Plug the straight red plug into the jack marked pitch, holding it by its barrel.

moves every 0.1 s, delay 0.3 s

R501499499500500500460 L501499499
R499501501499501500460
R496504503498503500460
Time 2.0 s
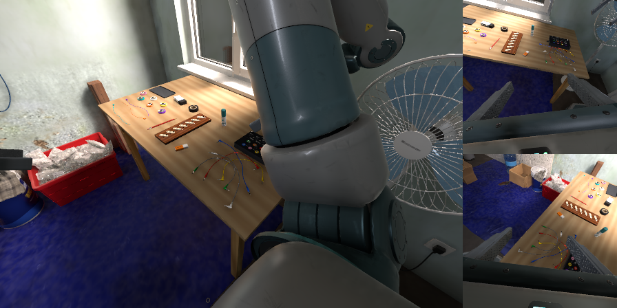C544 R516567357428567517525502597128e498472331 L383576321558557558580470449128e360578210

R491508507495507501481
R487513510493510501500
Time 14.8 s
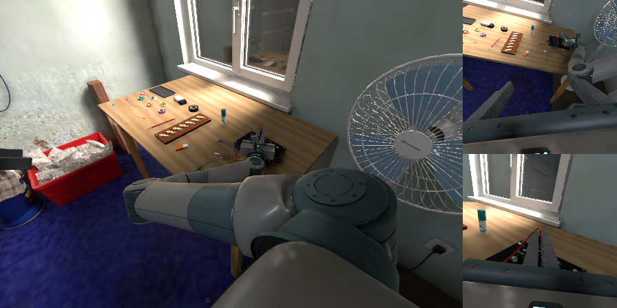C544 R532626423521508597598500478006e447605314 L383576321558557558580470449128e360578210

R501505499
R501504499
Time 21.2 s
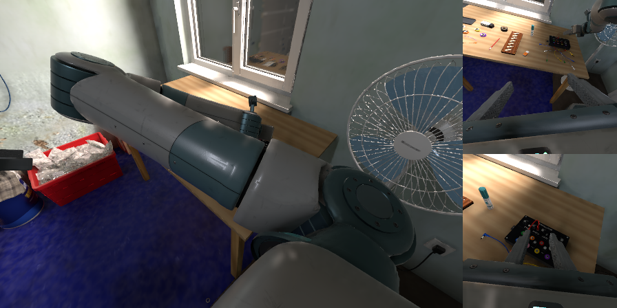C544 R526616403526563574594500467045e440535323 L383576321558557558580470449128e360579210

hold
hold
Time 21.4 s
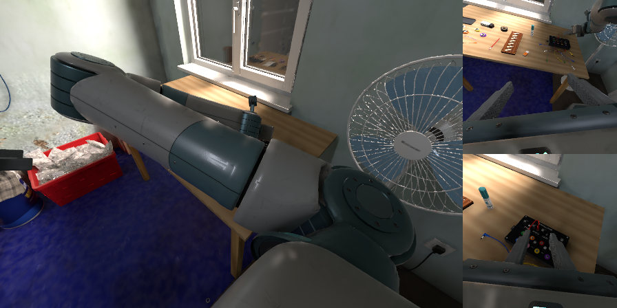C544 R526616403526563574594500467045e440536323 L383576321558557558580470449128e360579210

hold
hold
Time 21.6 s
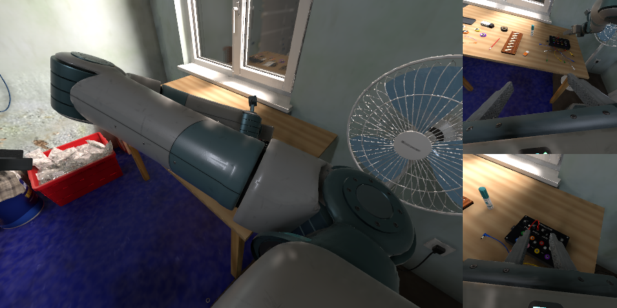C544 R526616403526563574594500467045e440536323 L383576321558557558580470449128e360579210

done
